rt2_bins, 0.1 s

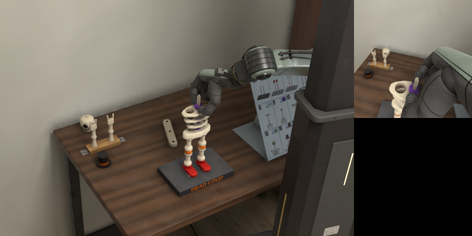R 151 302 243, -4 41 -91, 100 9 0, 11, tips 22 34 129, 24 75 131, 8 52 82, -13 50 72. Base. Camera -1129 776 1216, 76 -25 -60, -28 -96 3

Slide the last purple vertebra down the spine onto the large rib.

0 128 124 132 128 128 128 212 128 125 128 128 132 128 128 128 130 128 127 130 128 128 128
